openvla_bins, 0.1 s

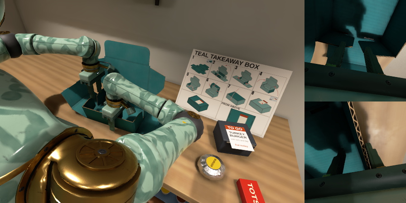R -158 98 698, -12 77 63, -41 54 -74, 45. L -261 -40 745, -7 79 61, -34 56 -76, 42. Base. Camera 523, 6 -80 -60

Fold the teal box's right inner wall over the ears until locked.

130 111 116 128 125 125 138 128 129 129 128 127 128 78 128 128 128
